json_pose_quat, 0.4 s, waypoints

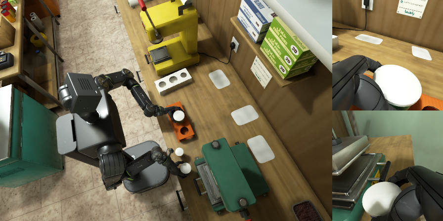R 367 -279 83, 73 -10 -68, -13 -99 0, 53, tips 13 8 105, 20 74 105, 5 73 105, -8 34 54, -18 33 48. L 447 50 92, 44 -65 -61, -83 -56 0, 77, tips 12 4 105, 20 -86 105, 5 -84 105, -9 -35 48, -18 -35 43. Base. Camera 340 -456 1257, 3 45 -89, 94 -32 -12
{"right": {"position": [0.367, -0.279, 0.083], "rotation": [0.026, 0.914, -0.061, 0.401], "gripper": 0.053, "thumb": [0.013, 0.008, 0.105], "index": [0.020, 0.074, 0.105], "middle": [0.005, 0.073, 0.105], "ring": [-0.008, 0.034, 0.054], "little": [-0.018, 0.033, 0.048]}, "left": {"position": [0.447, 0.050, 0.092], "rotation": [0.205, 0.793, -0.422, 0.389], "gripper": 0.077, "thumb": [0.012, 0.004, 0.105], "index": [0.020, -0.086, 0.105], "middle": [0.005, -0.084, 0.105], "ring": [-0.009, -0.035, 0.048], "little": [-0.018, -0.035, 0.043]}, "base": [0.000, 0.000, 0.000]}

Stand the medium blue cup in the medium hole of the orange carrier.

{"right": {"rotation": [0.027, 0.913, -0.061, 0.401], "gripper": 0.039, "thumb": [0.014, 0.023, 0.104], "index": [0.020, 0.065, 0.105], "middle": [0.005, 0.065, 0.104], "ring": [-0.008, 0.034, 0.051], "little": [-0.017, 0.033, 0.045]}, "left": {"position": [0.445, 0.053, 0.094], "gripper": 0.081, "thumb": [0.012, 0.006, 0.105], "index": [0.020, -0.091, 0.104], "middle": [0.005, -0.086, 0.105], "ring": [-0.009, -0.034, 0.053], "little": [-0.018, -0.033, 0.048]}}
